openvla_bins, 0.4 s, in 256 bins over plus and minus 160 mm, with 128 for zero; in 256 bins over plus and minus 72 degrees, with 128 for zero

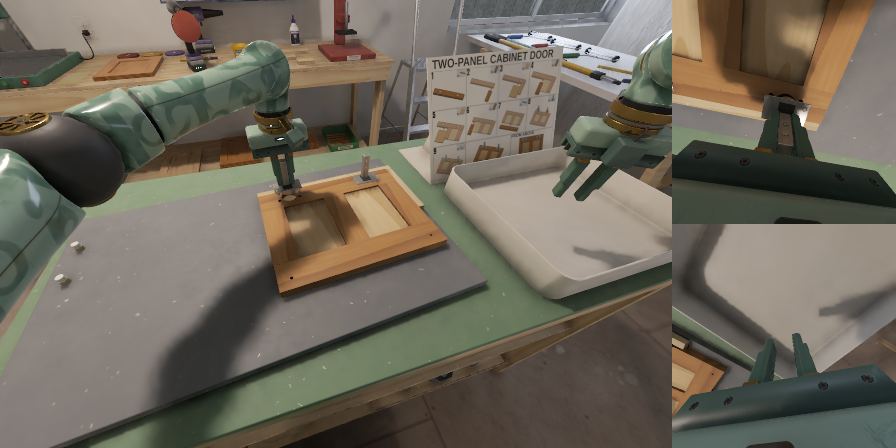R 426 -60 445, 0 69 73, 95 24 -22, 24. L -115 -103 556, 0 69 73, -94 25 -23, 15. Base. Head 0 47. Camera 417, 0 -69 -73

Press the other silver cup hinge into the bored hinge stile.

128 128 128 128 128 128 57 128 137 141 128 128 128 0 128 128 128 128 128
